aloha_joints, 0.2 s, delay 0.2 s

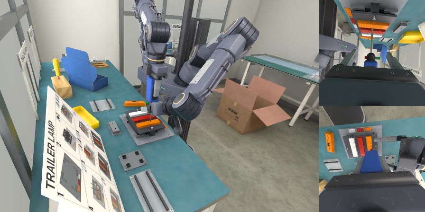R joints -46 66 7 54 -19 77 75, 436 220 221, -1 0 -100, 30 95 0, 42. L joints 39 49 20 80 13 83 -132, 446 243 158, -26 -83 -50, 95 -31 1, 90. Torso joints 560. Base. Camera 912 661 525, -66 -56 -50, -68 72 10
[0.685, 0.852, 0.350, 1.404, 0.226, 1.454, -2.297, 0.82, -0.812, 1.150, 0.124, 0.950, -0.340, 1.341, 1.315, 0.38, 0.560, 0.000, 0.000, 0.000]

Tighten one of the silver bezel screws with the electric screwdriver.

[0.685, 0.852, 0.350, 1.405, 0.226, 1.454, -2.297, 0.82, -0.830, 1.226, 0.123, 0.824, -0.336, 1.384, 1.307, 0.29, 0.560, 0.000, 0.000, 0.000]
